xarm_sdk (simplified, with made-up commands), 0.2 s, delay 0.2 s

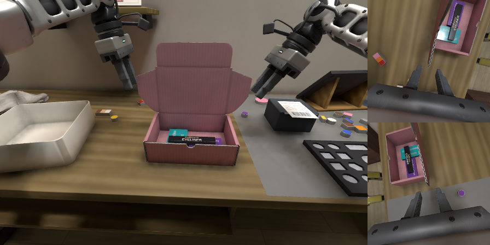R 592 -181 152, 0 50 -87, 100 0 0, 35. L 593 188 170, 0 -21 -98, -100 1 0, 35. Base. Head 3 32. Camera 129 5 329, 85 5 -53, 6 -100 0
right.set_servo_cartesian([591.7, -180.7, 152.4, -179.8, -29.7, 89.7])
right.set_gripper_position(267)
left.set_servo_cartesian([592.6, 187.5, 169.6, -179.9, -12.0, -90.3])
left.set_gripper_position(267)
base.move(0.0, 0.0, 0.0)
head.move(3.3, 32.1)

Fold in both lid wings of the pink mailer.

right.set_servo_cartesian([594.1, -146.5, 149.5, -179.8, -29.7, 89.7])
left.set_servo_cartesian([595.5, 154.0, 165.9, -179.9, -12.0, -90.4])
base.move(0.2, 0.0, 0.0)
head.move(3.2, 32.2)
